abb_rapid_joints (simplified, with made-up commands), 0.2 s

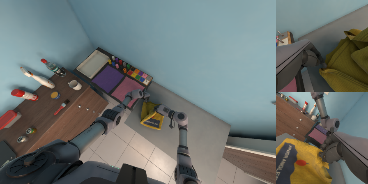R joints -5 10 79 -112 67 90, 386 -110 174, 7 30 -95, 36 88 31, 0, tips 16 47 121, 22 61 126, 5 59 126, -11 53 122, -29 53 110. L joints 28 -8 26 -151 41 144, 487 -14 67, -35 -21 -92, -86 45 22, 0, tips 9 -61 116, 19 -29 115, 5 -50 70, -12 -43 56, -28 -40 51. Torso joints 683. Base. Camera 214 14 991, 35 9 -93, 25 -97 0
T_ROB_R: MoveAbsJ [-4.6,10.1,79.1,-111.6,66.9,90.2], v10, fine, tool0;
T_ROB_R: g_MoveTo 0.0;
T_ROB_R: Set_thumb [16.3,46.7,120.8];
T_ROB_R: Set_index [21.7,61.1,126.2];
T_ROB_R: Set_middle [5.0,58.7,126.0];
T_ROB_R: Set_ring [-11.2,52.6,122.1];
T_ROB_R: Set_little [-29.2,52.7,109.7];
T_ROB_L: MoveAbsJ [27.7,-7.6,26.1,-151.3,41.3,143.8], v10, fine, tool0;
T_ROB_L: g_MoveTo 0.0;
T_ROB_L: Set_thumb [9.4,-60.6,116.5];
T_ROB_L: Set_index [19.0,-28.9,114.9];
T_ROB_L: Set_middle [5.0,-50.1,69.8];
T_ROB_L: Set_ring [-11.8,-43.3,55.8];
T_ROB_L: Set_little [-27.7,-39.9,51.0];
Set_torso [683.4];
Set_base [0.0,0.0,0.0];

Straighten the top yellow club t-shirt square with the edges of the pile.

T_ROB_R: Set_thumb [20.5,74.0,104.6];
T_ROB_R: Set_index [19.7,36.0,115.1];
T_ROB_R: Set_middle [5.0,45.5,119.6];
T_ROB_R: Set_ring [-11.4,51.8,122.0];
T_ROB_R: Set_little [-29.6,53.5,109.7];
T_ROB_L: MoveAbsJ [29.8,-7.9,23.5,-151.3,40.6,144.0], v60, fine, tool0;
T_ROB_L: Set_thumb [18.7,-79.4,105.3];
T_ROB_L: Set_index [18.0,-13.8,101.9];
T_ROB_L: Set_middle [5.0,-48.4,67.5];
T_ROB_L: Set_ring [-11.6,-42.8,55.7];
T_ROB_L: Set_little [-27.5,-40.0,50.9];
Set_base [0.1,0.2,0.0];
